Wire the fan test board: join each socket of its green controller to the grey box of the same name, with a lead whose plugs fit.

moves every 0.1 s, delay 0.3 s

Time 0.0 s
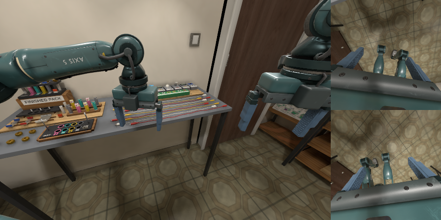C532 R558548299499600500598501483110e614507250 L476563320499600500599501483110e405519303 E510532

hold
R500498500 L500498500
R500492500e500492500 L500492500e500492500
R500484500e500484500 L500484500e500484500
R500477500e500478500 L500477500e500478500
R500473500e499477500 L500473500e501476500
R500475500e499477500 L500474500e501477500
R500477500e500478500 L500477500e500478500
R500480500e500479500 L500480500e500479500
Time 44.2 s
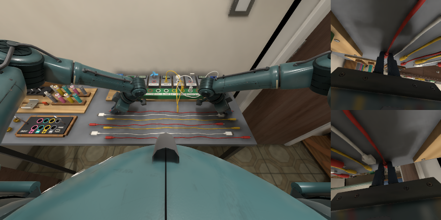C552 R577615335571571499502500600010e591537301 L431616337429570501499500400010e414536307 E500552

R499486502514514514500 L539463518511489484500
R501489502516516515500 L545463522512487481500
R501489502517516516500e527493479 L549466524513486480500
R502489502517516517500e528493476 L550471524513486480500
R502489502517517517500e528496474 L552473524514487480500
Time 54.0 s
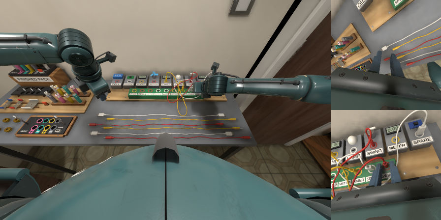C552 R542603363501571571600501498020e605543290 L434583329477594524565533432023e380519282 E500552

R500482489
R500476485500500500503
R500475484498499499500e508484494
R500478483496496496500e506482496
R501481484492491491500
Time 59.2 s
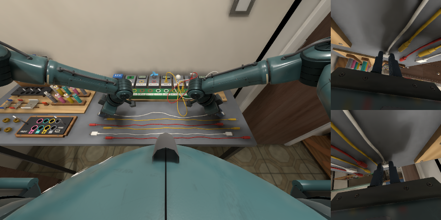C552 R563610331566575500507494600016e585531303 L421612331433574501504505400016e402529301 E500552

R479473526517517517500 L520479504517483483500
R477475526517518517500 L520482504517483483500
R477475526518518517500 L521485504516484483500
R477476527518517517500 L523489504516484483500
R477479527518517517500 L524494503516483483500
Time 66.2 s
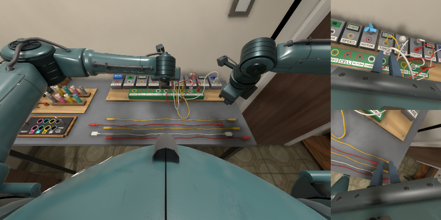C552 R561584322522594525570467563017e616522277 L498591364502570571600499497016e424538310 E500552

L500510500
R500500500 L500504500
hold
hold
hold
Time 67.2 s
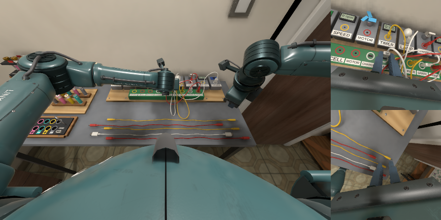C552 R562585321524594523568467565017e616523276 L498601364502570571600499497016e425544310 E500552

L501503499
L501506498499499500500
L501508498
L501507499499500501500
L501508499
L500509499
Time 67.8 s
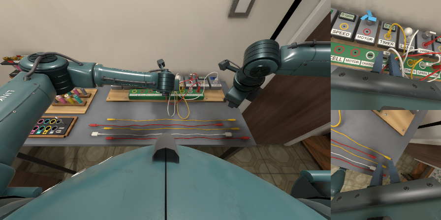C552 R562585321524594523568467565017e616523276 L498602364502571571600499498016e426545310 E500552

L500511499
L499514499
L500517499
L499518498
L499517498
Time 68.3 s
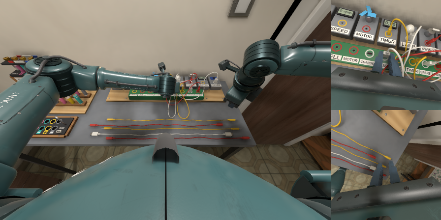C552 R562585321524594523568467565017e616523277 L498605364501570572600500498016e427547310 E500552

hold
hold
L500511499
L500508499
L500504499
L500500499497500500510
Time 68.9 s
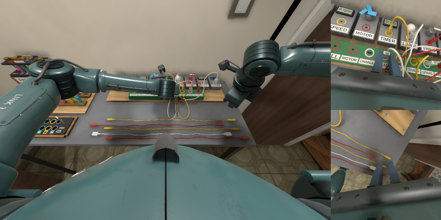C552 R562585321524594523568467565017e616523277 L498606364502569573600500498016e427548310 E500552

hold
L500498500
hold
hold
L500496498e500493501
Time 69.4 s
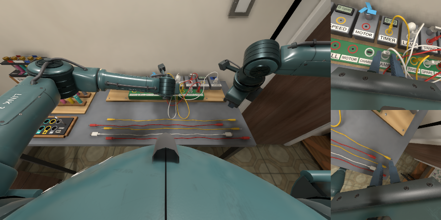C552 R562585321524594523568467565017e616523276 L498606363502571570600500498026e426547309 E500552

L500490494
L500482488
L499475484500500500491
L499471481499502502500
L498472479496504504500
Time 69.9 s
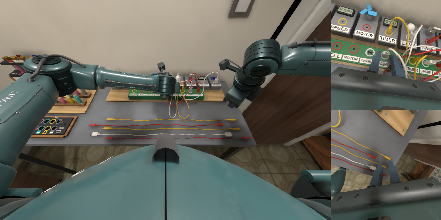C552 R562585321524594523568467565017e616522276 L498603361502571570600500498026e426544310 E500552

L493477478491508509500
L485483478487513514500e489473497
L476491479485516516500
L468498481484517517500
L464502482483517518500
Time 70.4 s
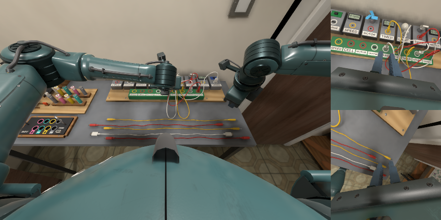C552 R562585321524594523568467565017e616522276 L496590351501577564599508489017e421534309 E500552

L464502483482517518500
R502502500498498498500 L464502483482517518500
R504505501495495495500 L464501483483517518500
R507510502491491491500 L464501483483518518500
R509513502488488489500 L464501484483518518500
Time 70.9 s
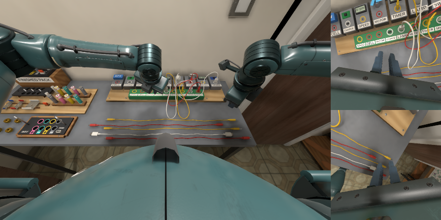C552 R562585321524594523568467565017e616523276 L479589341491591540584528455017e411527305 E500552

R508515502487487487500 L465502484483517518500e494492496
R506516502487487486500 L465502484483517518500e497492497
R504517502486486486500 L467504485483517518500
R503518501486486486500 L469508486483517518500
R501519501486486487500 L474516488483517518500
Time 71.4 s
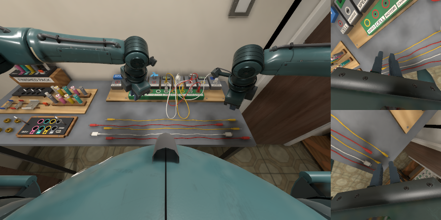C552 R566591321537592511549470582017e610523285 L461589333470594518555532423017e406523303 E500552

R501518502487486487500 L478524490483517518500e516504508
R501518502487486486500 L481529492483517518500e523501510
R500518502487486486500 L482529493484517517500e523507510
R500517501488488488500 L485526494486515515500e517512508
R500514501489490490500 L488521495489512512500e513512506
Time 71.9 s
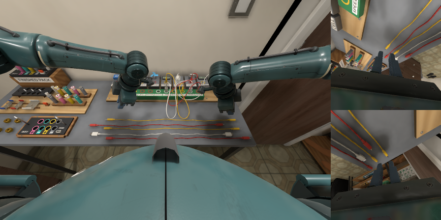C552 R567600322557582501520485597017e597526296 L446598326444583504519517403017e411525305 E500552

R500508501494494494500 L493512497494507507500
hold
R500500500
R500500499500500500500
R501501500 L499501500
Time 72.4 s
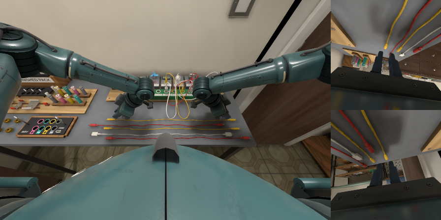C552 R567607323571571499502500600017e589530301 L440608324429570503496500400017e417529308 E500552

R508505499 L493506500500499499500
R516510499 L486511501
R521515499 L481516502500498500500
R521517499 L479518502500498500500
R516517500 L485517501
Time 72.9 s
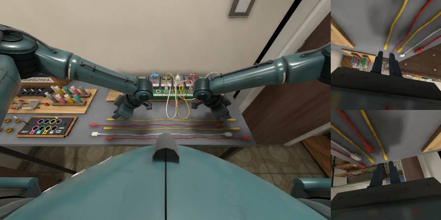C552 R570609323571571499502500600017e591531300 L437610324430571502497500400017e415530307 E500552

R509514500 L491514500
R503510500 L497509500
R502505500e498501501 L499505500
Re498499501 L500502500
hold
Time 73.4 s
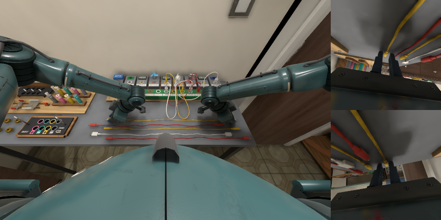C552 R577616323571571499502500600017e594534299 L431617325429571501499500400017e412534306 E500552

hold
R501502500500500500483 L500502500500500499483
hold
hold
hold
